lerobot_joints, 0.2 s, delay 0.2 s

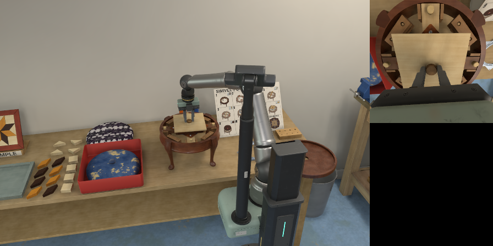R joints -1 27 44 87 -19 75 48, 483 284 240, -1 0 -100, -1 -100 0, 29. Torso joints 408. Base. Camera -1094 515 1224, 84 -11 -53, -16 -99 -5
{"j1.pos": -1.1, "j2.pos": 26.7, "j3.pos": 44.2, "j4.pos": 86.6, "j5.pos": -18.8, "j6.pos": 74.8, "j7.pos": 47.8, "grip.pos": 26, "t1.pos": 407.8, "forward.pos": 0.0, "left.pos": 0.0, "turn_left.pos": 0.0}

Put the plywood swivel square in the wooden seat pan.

{"j1.pos": 9.9, "j2.pos": 16.7, "j3.pos": 44.9, "j4.pos": 94.0, "j5.pos": -12.1, "j6.pos": 74.7, "j7.pos": 37.7, "grip.pos": 0, "t1.pos": 407.9, "forward.pos": 0.0, "left.pos": 0.0, "turn_left.pos": 0.0}
